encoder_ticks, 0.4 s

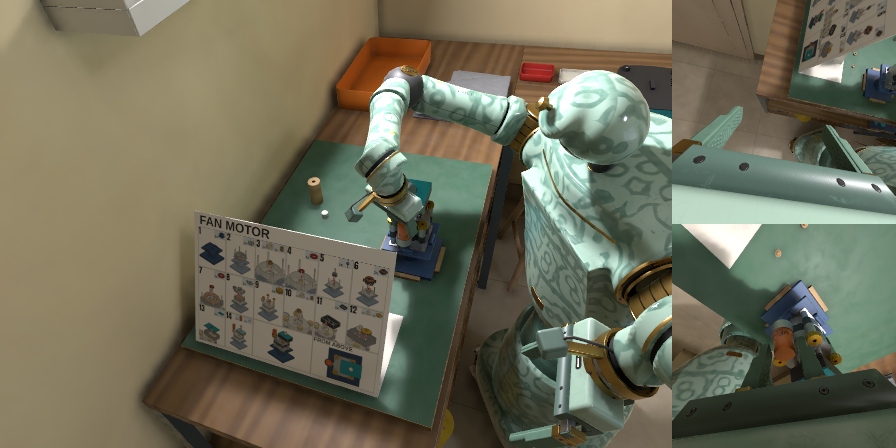R joints 126 23 -94 97 -107 131 -4, 449 -99 1006, -24 -15 -96, 52 -85 0, 36. L joints 139 83 -73 122 -108 124 -26, 401 340 1135, 43 -26 -86, -50 -87 1, 110. Torso joints 201. Base. Camera 617 565 1728, -3 -70 -72, -98 15 -11
3483,2309,980,3151,834,3538,2004,36,3629,2993,1217,3431,818,3464,1756,110,201,0,0,2048

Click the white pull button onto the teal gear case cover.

3547,2315,960,3102,850,3589,1937,36,3629,2992,1217,3431,818,3464,1757,110,201,0,0,2048
